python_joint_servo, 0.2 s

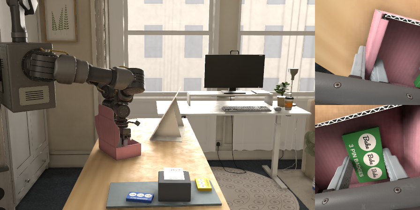R joints 80 10 -112 86 -66 -8 -10, 495 -94 28, 0 1 -100, -7 -100 -1, 53. L joints 79 2 -112 77 -66 -6 -18, 505 44 25, 0 0 -100, -6 -100 0, 9. Torso joints 845. Base. Camera -328 -1518 603, 58 79 -20, 80 -59 0
right.servo_j([1.391, 0.181, -1.950, 1.507, -1.143, -0.148, -0.178])
right.gripper.move(0.053)
left.servo_j([1.381, 0.040, -1.950, 1.347, -1.155, -0.101, -0.309])
left.gripper.move(0.009)
torso.move(0.845)
base.move(0.000, 0.000, 0.000)

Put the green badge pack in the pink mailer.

right.servo_j([1.375, 0.178, -1.957, 1.489, -1.131, -0.155, -0.193])
right.gripper.move(0.069)
left.servo_j([1.380, 0.037, -1.951, 1.343, -1.156, -0.097, -0.311])
left.gripper.move(0.000)
